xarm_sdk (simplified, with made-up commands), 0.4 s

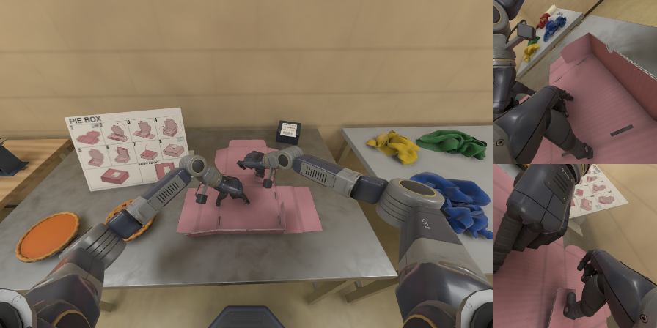R 631 -18 43, 31 7 -95, 40 89 20, 30, tips 16 16 107, 16 78 107, 6 44 75, -10 40 66, -22 39 60. L 497 49 13, 1 -1 -100, -9 100 -1, 71, tips 15 13 122, 15 -103 125, 6 -44 74, -10 -40 66, -22 -39 60. Base. Head 0 45. Camera 113 0 613, 71 0 -71, 0 -100 0
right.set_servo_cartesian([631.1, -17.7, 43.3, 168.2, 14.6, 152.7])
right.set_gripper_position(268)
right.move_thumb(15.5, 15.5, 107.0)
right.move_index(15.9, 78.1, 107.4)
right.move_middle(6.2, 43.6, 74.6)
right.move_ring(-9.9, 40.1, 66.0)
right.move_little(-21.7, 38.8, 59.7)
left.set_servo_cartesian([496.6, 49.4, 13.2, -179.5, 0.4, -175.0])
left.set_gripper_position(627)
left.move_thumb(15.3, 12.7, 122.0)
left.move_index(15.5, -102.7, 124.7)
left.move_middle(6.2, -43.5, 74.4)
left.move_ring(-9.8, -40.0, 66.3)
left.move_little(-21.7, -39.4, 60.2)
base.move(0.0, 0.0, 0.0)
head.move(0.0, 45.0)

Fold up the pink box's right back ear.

right.set_servo_cartesian([631.2, -9.3, 19.0, 171.5, 15.0, 153.5])
right.set_gripper_position(265)
right.move_thumb(15.5, 16.5, 107.0)
right.move_index(15.9, 78.2, 107.4)
right.move_middle(6.2, 43.7, 74.6)
right.move_little(-21.4, 38.8, 59.8)
left.set_servo_cartesian([494.3, 50.9, 1.4, -180.1, 0.0, -175.6])
left.set_gripper_position(497)
left.move_thumb(14.2, 7.7, 122.9)
left.move_index(18.1, -91.3, 127.3)
left.move_middle(6.4, -43.1, 74.9)
left.move_ring(-9.9, -40.2, 66.7)
left.move_little(-21.5, -39.5, 60.1)
